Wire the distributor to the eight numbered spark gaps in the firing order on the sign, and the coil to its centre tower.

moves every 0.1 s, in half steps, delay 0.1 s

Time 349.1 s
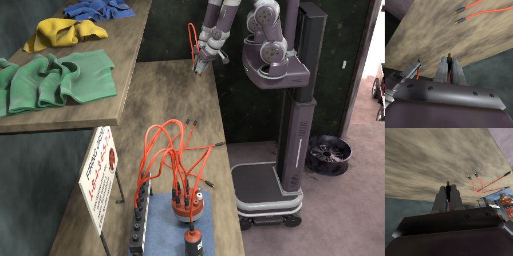C536 R488711671465585461572498431014e535598691 L494691622457588522431484430014e548577601

R516430468496512507500 L502512441524482501500
R512446475497510505500 L502508459519484498500
R511462483496506503500 L502506474513488497500
R504480493 L499502488507494499500
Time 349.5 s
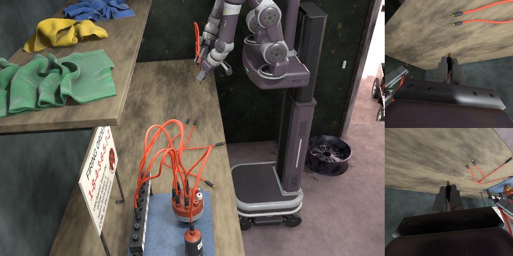C536 R491697665457583464565501424014e551589687 L494694610454583532440497420014e543580592

R501492498
L500498500
hold
hold
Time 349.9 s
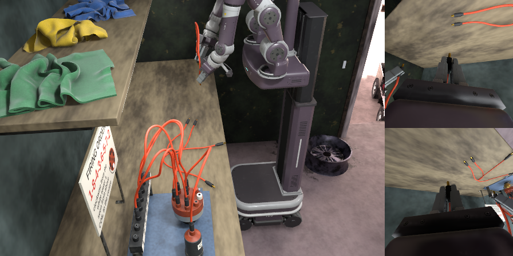C536 R491694664456582463565500424014e553587687 L494694608453582533442500419014e542581590

hold
hold
hold
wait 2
B500502500
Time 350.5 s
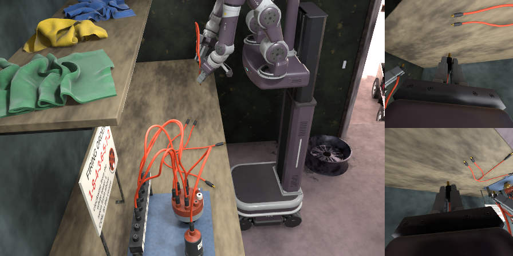C536 R491694664456582463565500424014e553587687 L494694608453582533442500419014e542580590

B500507500
B499513500
B499519500
B499526500
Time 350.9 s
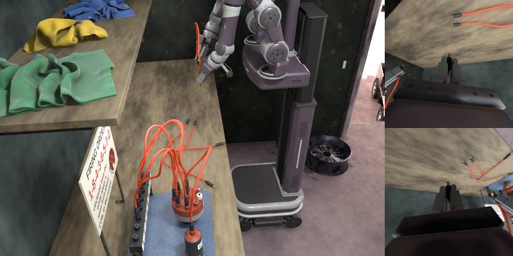C536 R492694662456582463565500424014e553587684 L494694606453582533442499419014e542580588

R503498495 B499532499
B498537499
B498542500
B497547500
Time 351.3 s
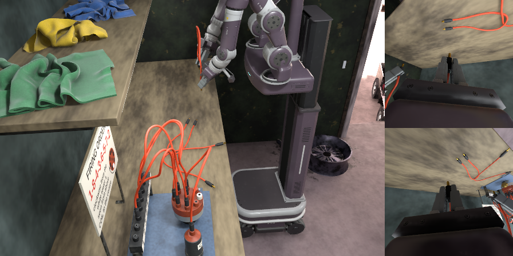C536 R493694649456582463565500424014e554587671 L495694593453582533442500419014e543581575

B497552500
B497557499
B498561499
B497564499
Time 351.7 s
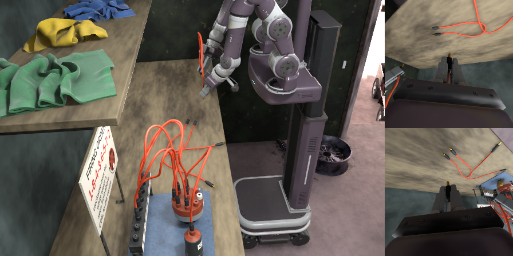C536 R495694627456582463565500424014e556587649 L498694572453582533442500419014e545580553

B497567500
B497570500
B497572500
B496573499
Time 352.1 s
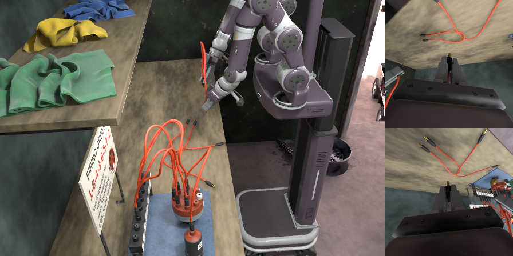C536 R498694598456582463564500424014e559587621 L500694543453582533441500419014e548580525

B496574499
B496575499
B497574500
B497574500
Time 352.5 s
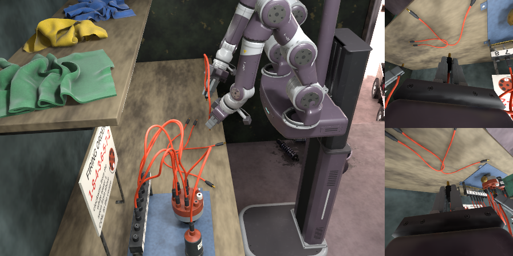C536 R501694567456582463564500423014e562587589 L503694511453582534441500419014e550580493

B496573499
B496572499
B497569499
B497566500
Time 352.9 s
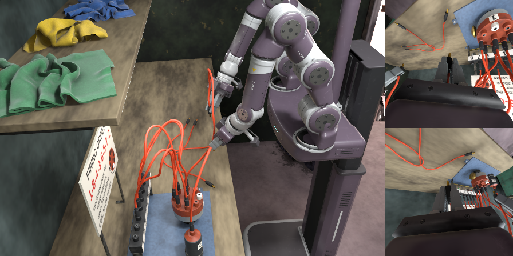C536 R503694536456582463564500423014e565587558 L505694480454582534441500419014e553580462

B497563500
B497560499
B498556499
B498551500
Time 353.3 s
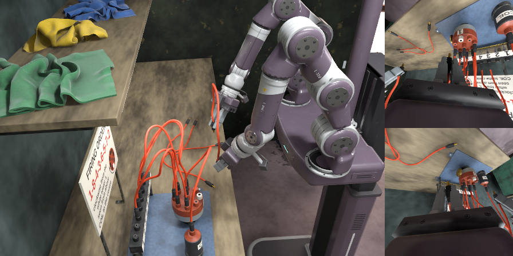C536 R506694508456582464564500423014e567587531 L508694453454582534441500419014e555580435

B498546500
B498541499
B498536499
B498529500
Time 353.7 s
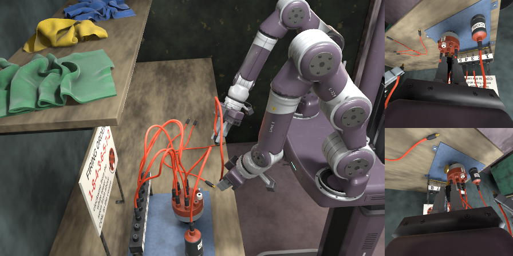C536 R507694488456582464564500423014e569587511 L509694432454582534441500419014e557580414

B499524500
B499518500
B499512500
hold
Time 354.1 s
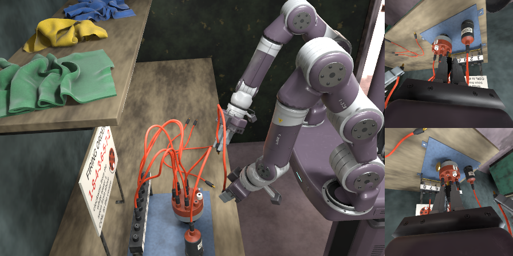C536 R508694477456582464564500423014e569587500 L510694422454582534441500419014e558580404

hold
hold
hold
hold
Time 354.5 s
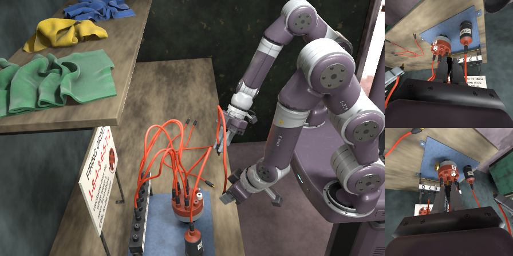C536 R508694477456582464564500423014e570587499 L510694421454582534441500419014e558580403

hold
R501500503502502496500 L499500506500498500500
R498502508504504491500 L497500519502496501500
R496504513507504486500 L496502531501492503500
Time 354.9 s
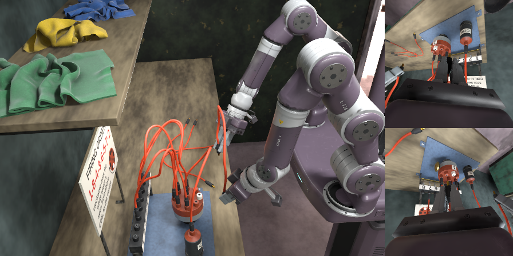C536 R508694477457583464563500423014e569587499 L510694421454582534441500419014e558581403

R495506515508506484500 L492502539501490503500e506508529
R496508518512506484500 L488504543502488501500e508512533
R496508518514506485500 L483508548503488499500e500516536
R496506518515506487500 L466516555500488500500e478524540
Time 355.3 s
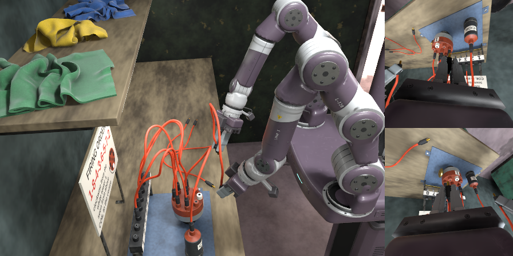C536 R507696480465589471560498420014e562584498 L508695429450581530447500415014e558582409

R493506519514506489500 L447526558500490500500e464532542
R490506520514506494500e479492497 L439532550e450538538
R488506519514506498500e479498492 L440534540502498501500e471522519
R489504517514506503500e489498495 L454530526e455536523
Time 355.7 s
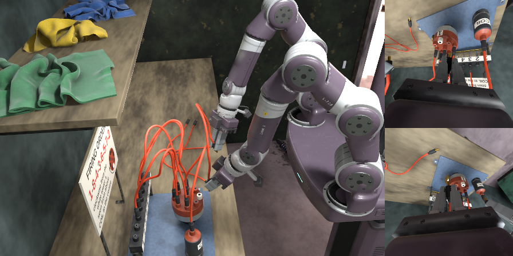C536 R505697484472594483557502418014e555581497 L498701440449582527453500412014e551589417

R492502516513506504500e490500493 L470528516e471514510
R489502517512508508500 L481530511e463528515
R488502519513510511500 L488532507
R488502519511510514500 L491532505
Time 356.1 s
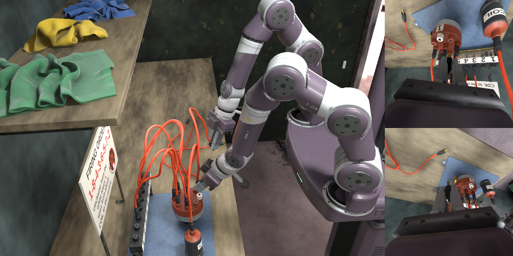C536 R502699488468595493553512416014e553582495 L490707445449581527454500411014e543596421

R489502517510512516500 L494528504
R489502517505512516500 L499516502
R489502517503512517500
R489502517499514515500
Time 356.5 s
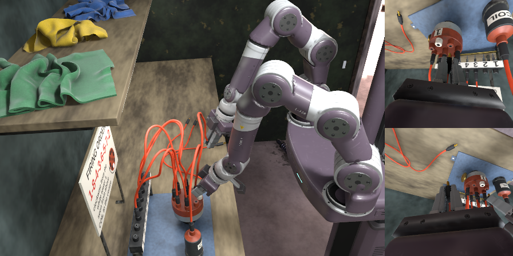C536 R499699492458591502544523413014e559587495 L488714446448581527454500411014e539601423

R490504515496514513500
R488502514491512513500
R489502513488510512500
R492502512484510510500
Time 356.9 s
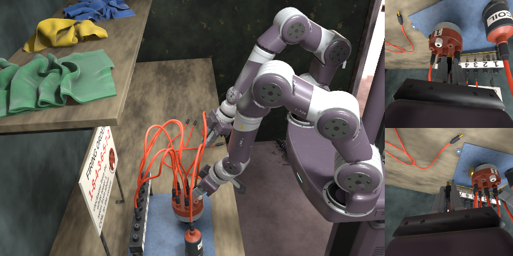C536 R496700495449586504532524408014e565594497 L488714446448581527454500411014e539601423

R493502510482508509500
R495502511481508506500
R495504511478508505500
R494502508478506505500
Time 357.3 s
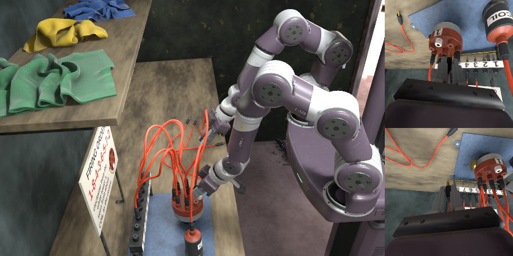C536 R494701498444583497525514404014e564595499 L488714446448581527454500411014e539601423

R494502504480504504500e455488518 Le501500498
R497500501486502502500
hold
hold
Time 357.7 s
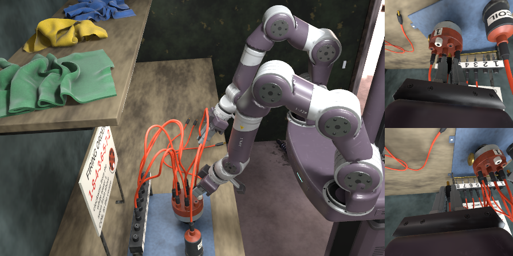C536 R492702499442580488522501402014e556592503 L488713446448581527454500411014e539601423

hold
hold
L501508498e504510500
L500516500e499516502
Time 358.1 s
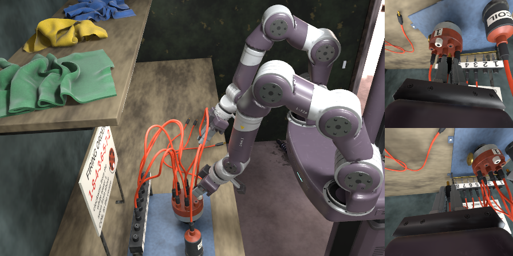C536 R492702499442580487522500402014e556592503 L488713446448581527454500411014e539601423

L503518499e491516505
L502516501
L503518499
L501518498
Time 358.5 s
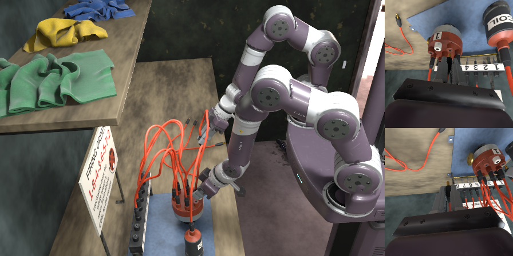C536 R492702499442580487522500402014e557593503 L488717446448581527454500411014e537604424

L501518498
L503520499
L505524498
L505526498497500496500
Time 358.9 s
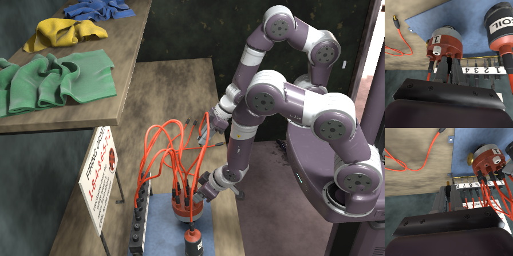C536 R492702499442580487522500402014e557593503 L488721446448581528454500411013e535607424

L504526497
L504530497
L503532499497500492500
L503532499
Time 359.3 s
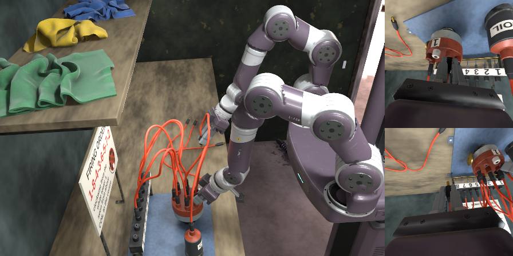C536 R493702499442580487522500402014e556593503 L488723446447580528454500411014e534610425

L503536499
L501540498497500492500
hold
L494502499500500500500
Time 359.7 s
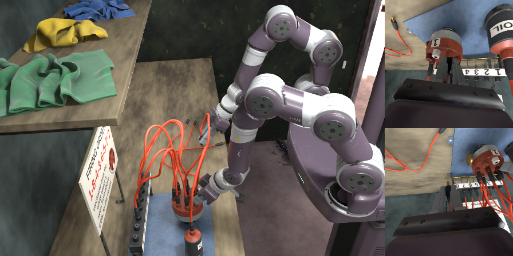C536 R494701499441580487522500402014e556593503 L488723446447580528454500411014e533610425

hold
hold
hold
hold
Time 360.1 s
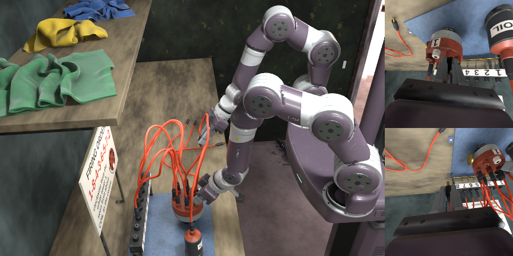C536 R492702499442580487522500402014e557593503 L487723446448581528453500412013e534609425

hold
hold
L494502499500500500511
hold
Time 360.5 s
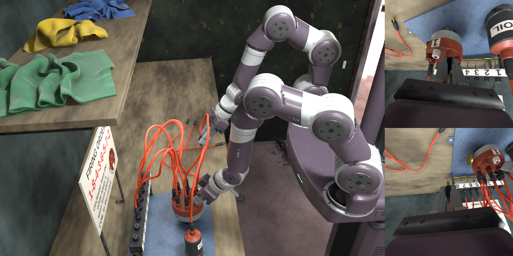C536 R493702499442580487522500402014e557593503 L487723446447580528453500412013e534610425

hold
L500500500
hold
L509490495
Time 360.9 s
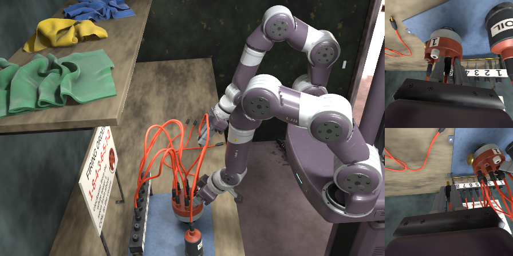C536 R492702499442580487522500402014e557593503 L486724446448581528453500412025e533610425

L519476489
L526464484
L532458480
R492500503 L538456477
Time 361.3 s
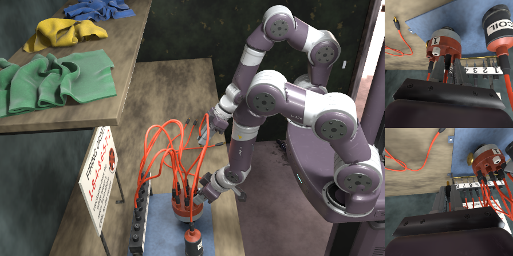C536 R492702499442580487522500402014e557593503 L489719445447580528453500412024e536606423

R476504508499498502500 L544452475
R453506515497496501500 L554444471501498498500
R431508522497494501500 L564438465500494496500
R421510525499492502500 L565440458497488487500
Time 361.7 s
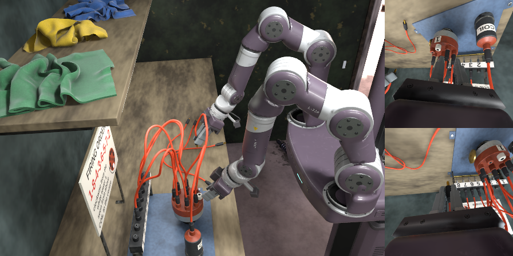C536 R487703500442580485523499403014e551594505 L499709439447580528454500411024e546595418

R417510524501492503500 L561450459497480479500
R414508516502492501500 L551462460496474476500
R412508506503494499500 L538470463494472475540
R413508486 L532476467494470475540
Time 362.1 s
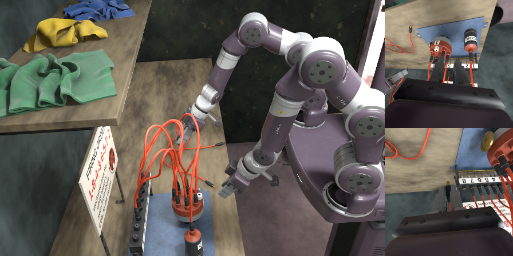C536 R469706505443580482529499404014e537600509 L511698431454587520466504406024e562583413

R418506466502502501500 L529480472494470475540e541486489
R430502448502506501500 L529480472494470477534e541494489
R442498438499508502500 L528480471494470481500e530494493
R453498441499508502500 L523482476494474486500
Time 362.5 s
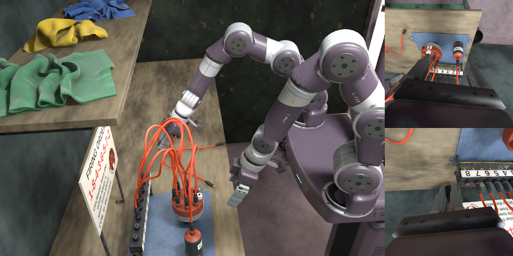C536 R452708499444581483529500404014e526606505 L517694425467594508488504401094e571580410

R466498452499506502500 L517488484495480488500
R472500462500504500500 L509494491495488491500
R477498466500504500500
R478500467 L503498499
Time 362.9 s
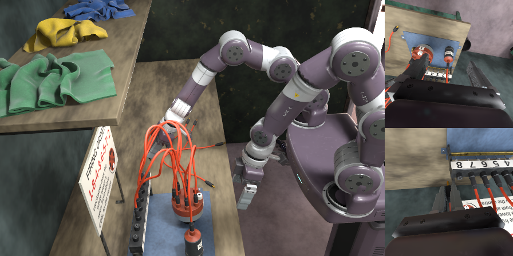C536 R443709489443581486524500403014e522609498 L520691421475597500503500400094e574579410

R480498463499502502500
R483498467499502502500
R486498475499502502500
R492498485499502502500
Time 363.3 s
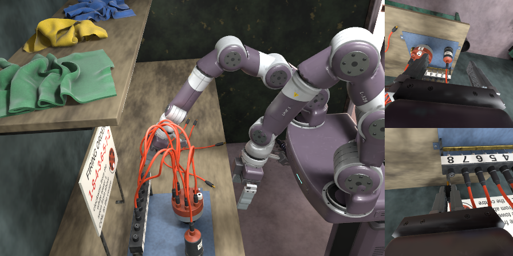C536 R439709482442581487522500403014e520611493 L521691421475597499504500400094e574579410

hold
hold
R502498501
hold
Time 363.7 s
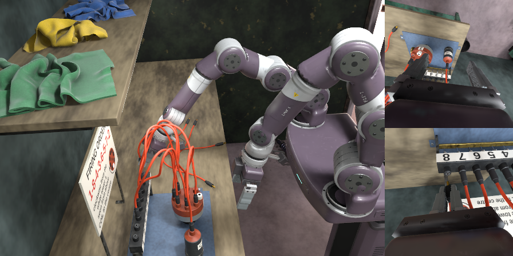C536 R437709480442580487522500402014e519612492 L520691421475597499503500400094e574579410

hold
L502500501
hold
R504498500
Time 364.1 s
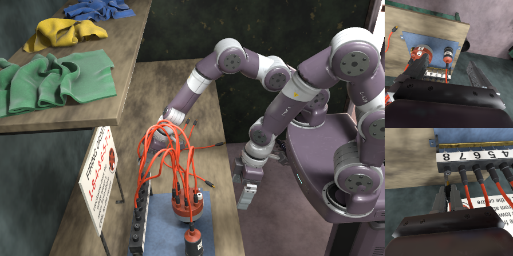C536 R437709480442580487522500402014e519612492 L520691421475597499504500400094e574579410

hold
hold
R507514499501500498500
R511526496
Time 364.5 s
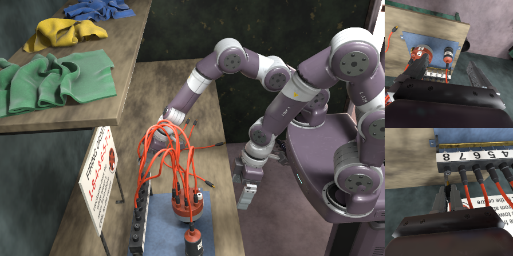C536 R437709480442580487522500402014e519612492 L521691421475597499503500400094e574579410

R508526497 L502500501
R507522499
R506520501
R504520500
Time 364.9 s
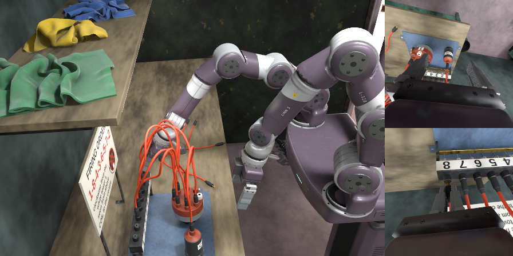C536 R438715479442581487522500402014e518616492 L520691421475597499503500400094e574579410

R506524501
R506528501
R504526500
R504532502501500494500
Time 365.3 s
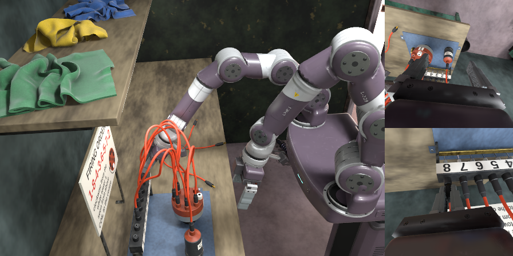C536 R438717479441580487522500402014e519620492 L521691421475597499503500400094e574579410

R504536502
R504540502
R504536502501500494500
R504538502
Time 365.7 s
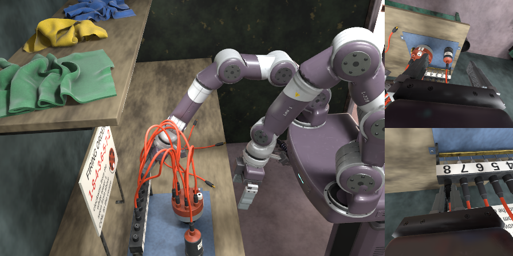C536 R438718479441580487522500402014e518621492 L521691421475597499503500400094e574579410

hold
R504536502
R506518501500500496500
R506500501501502498500
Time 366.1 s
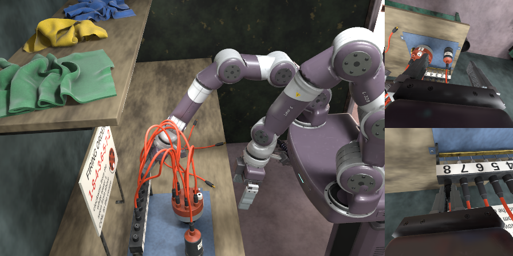C536 R438718479442580487522500402014e517621492 L521691421475597499503500400094e574579410

R508496502
R508496502500500500500
hold
R506496501
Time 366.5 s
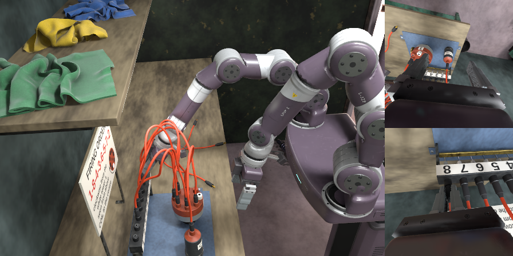C536 R438718479442580487522500402014e519620492 L520691421475597499504500400094e574579410

hold
hold
R506496501500500500510
hold
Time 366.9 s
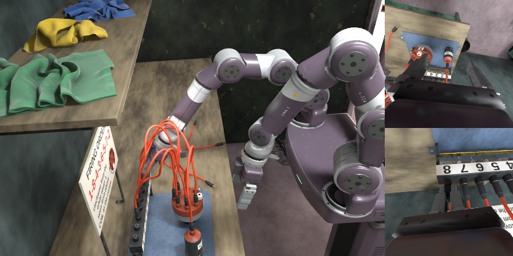C536 R438718479442580487522500402014e519620492 L520691421475597499503500400094e574579410

hold
hold
R504498500
R513484500
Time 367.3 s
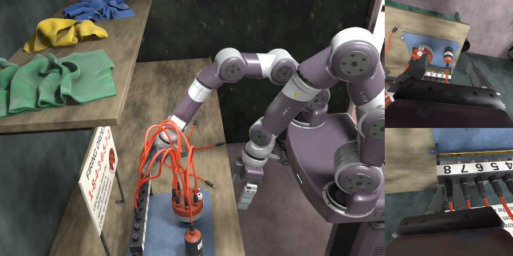C536 R438718479442580487522500402024e519620492 L521691421475597499503500400094e574579410

R525470503
R534462512501500498500
R538462523
R539470544501498498500
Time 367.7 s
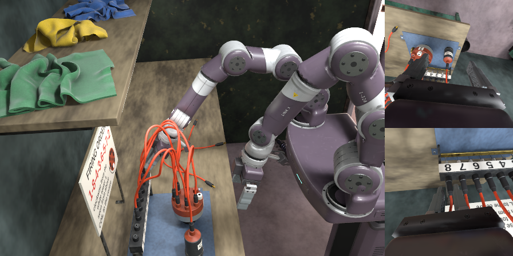C536 R443712481442580487522500402024e523615493 L521691421475597499503500400094e574579410

R538480563501496498500
R546488578502494496500
R559488585504490496500
R580486573505484494500
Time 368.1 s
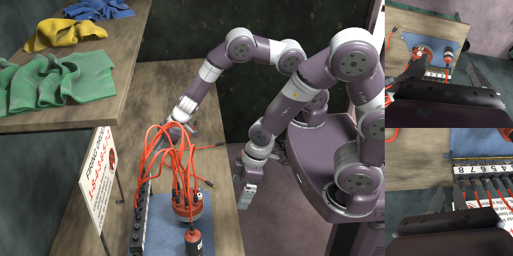C536 R452708495444581486525501403024e528607500 L520691421475597499503500400094e574579410

R597482552507478490500
R609480532508472488500
R614480518509470487500
R615480507509470487500
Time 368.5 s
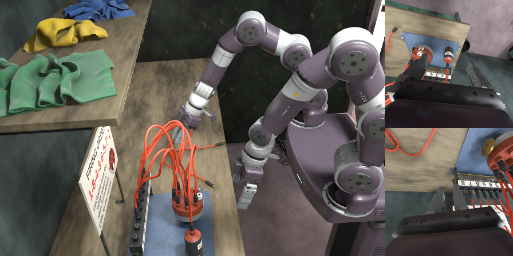C536 R472703505452585481541503409024e537597508 L521691421475597499503500400094e574579410

R614480505507470486500
R613480502505470485500
R608482502503474486500
R587486500502480487500
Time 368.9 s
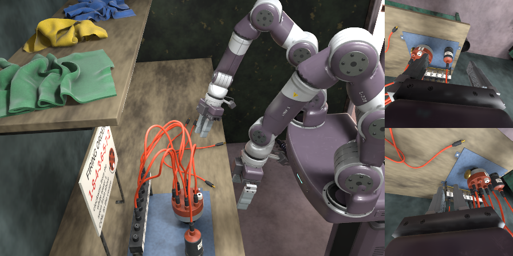C536 R495699507464590476560503420024e548587511 L520691421475597499503500400094e574579410

R562490501503486490500
R533494501501492494500
hold
hold
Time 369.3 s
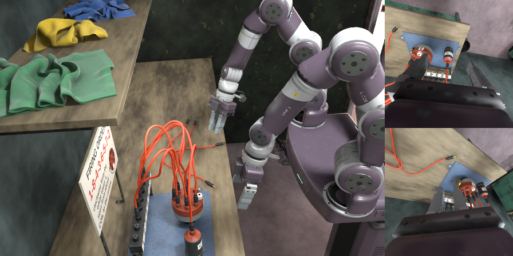C536 R506697507471592474567500425024e555583511 L521691421475597499503500400094e574579410

R501500498
hold
B500495500
B501487500
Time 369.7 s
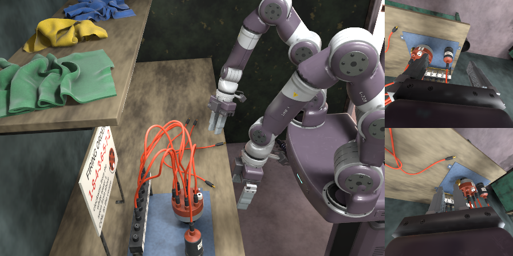C536 R506697507471592474567500425024e555583511 L521691421475597499503500400094e574579410

B502477500
B503467500
B504458500
B505451499
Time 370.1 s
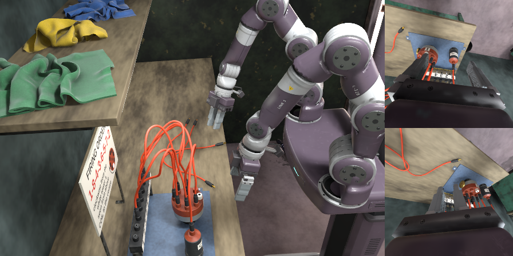C536 R505697518471592474567500425024e554583520 L519691431475597499503500400094e573579419

B505445499
B505440499
B506435500
B506432500
